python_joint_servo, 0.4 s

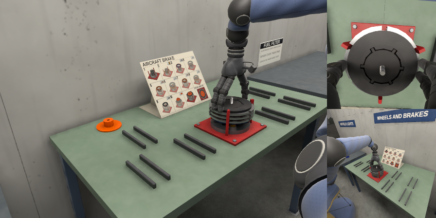R joints 30 138 -28 123 -74 39 45, 335 -683 119, 0 1 -100, 51 86 1, 152, tips 0 -86 177, 15 88 176, -15 88 177. Torso joints 305. Base. Camera 244 291 513, 34 -85 -41, -94 -35 -4
arm.servo_j([0.519, 2.405, -0.493, 2.143, -1.291, 0.683, 0.779])
arm.gripper.move(0.152)
arm.move_thumb(0.000, -0.086, 0.177)
arm.move_index(0.015, 0.088, 0.176)
arm.move_middle(-0.015, 0.088, 0.177)
torso.move(0.305)
base.move(0.000, 0.000, 0.000)

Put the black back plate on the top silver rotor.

arm.servo_j([0.517, 2.417, -0.481, 2.128, -1.298, 0.710, 0.765])
arm.move_thumb(0.000, -0.097, 0.175)
arm.move_index(0.015, 0.093, 0.177)
arm.move_middle(-0.015, 0.094, 0.176)
